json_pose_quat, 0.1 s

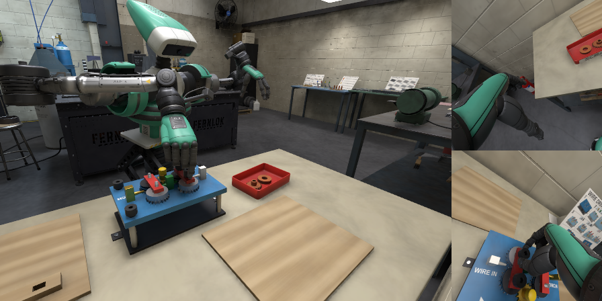R 486 -344 137, 1 1 -100, 83 -56 0, 9, tips 16 30 124, 17 63 126, 7 45 63, -10 43 56, -22 42 51. L 378 228 253, 1 0 -100, -100 0 -1, 96, tips 15 12 123, 21 -106 124, 4 -106 125, -13 -107 122, -28 -104 102. Base. Camera 822 -707 383, -49 79 -36, 84 54 3
{"right": {"position": [0.486, -0.344, 0.137], "rotation": [0.004, -0.882, -0.471, -0.005], "gripper": 0.009, "thumb": [0.016, 0.030, 0.124], "index": [0.017, 0.063, 0.126], "middle": [0.007, 0.045, 0.063], "ring": [-0.010, 0.043, 0.056], "little": [-0.022, 0.042, 0.051]}, "left": {"position": [0.378, 0.228, 0.253], "rotation": [0.003, -0.707, 0.707, -0.002], "gripper": 0.096, "thumb": [0.015, 0.012, 0.123], "index": [0.021, -0.106, 0.124], "middle": [0.004, -0.106, 0.125], "ring": [-0.013, -0.107, 0.122], "little": [-0.028, -0.104, 0.102]}, "base": [0.000, 0.000, 0.000]}

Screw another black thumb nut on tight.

{"right": {"position": [0.487, -0.343, 0.137], "rotation": [-0.001, -0.968, -0.252, -0.001], "gripper": 0.000, "thumb": [0.020, 0.049, 0.118], "index": [0.019, 0.042, 0.118], "ring": [-0.011, 0.042, 0.056], "little": [-0.021, 0.041, 0.051]}, "left": {"position": [0.379, 0.228, 0.252], "rotation": [0.002, -0.707, 0.707, -0.002]}}
